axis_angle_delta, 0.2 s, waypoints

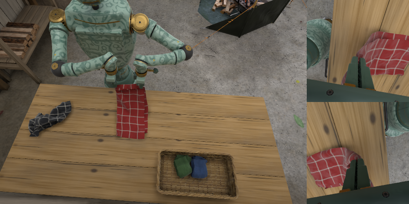R 374 91 968, 9 0 -100, -100 -1 -9, 2. L 375 259 971, 8 -5 -100, 100 0 8, 3. Base. Camera 988 364 1900, -48 -2 -88, -6 100 1

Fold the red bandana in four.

right position: -1.9 -0.1 -1.5; rotation: -0.01 1.00 0.00 4.3; gripper: 0.5
left position: -2.0 0.0 -1.6; rotation: 0.05 1.00 0.05 3.8; gripper: 0.0
base: 0.0 0.0 0.0
